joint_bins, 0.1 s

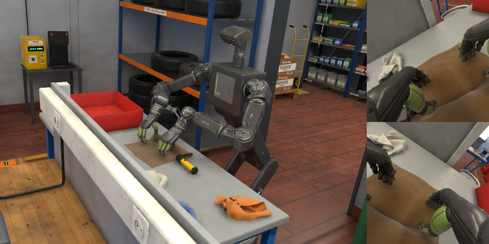R joints 57 33 -68 104 40 -74 64, 505 -67 882, -10 16 -98, 99 9 -8, 48, tips 15 15 124, 21 78 125, 4 78 125, -12 79 122, -28 80 110. L joints 54 34 -66 110 35 -82 75, 489 79 883, -8 -18 -98, -99 -8 9, 48, tips 14 -15 125, 21 -78 126, 4 -78 126, -13 -78 121, -28 -80 109. Torso joints 432. Base. Camera 1341 1493 1670, -52 -78 -36, -85 53 8

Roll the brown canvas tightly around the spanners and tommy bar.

127 128 127 127 126 130 128 128 128 128 128 128 128 128 128 128 128 128 128 128 128 128 128 126 128 127 127 126 130 128 127 128 128 128 128 128 128 128 128 128 128 128 128 128 128 128 128 128 128 128
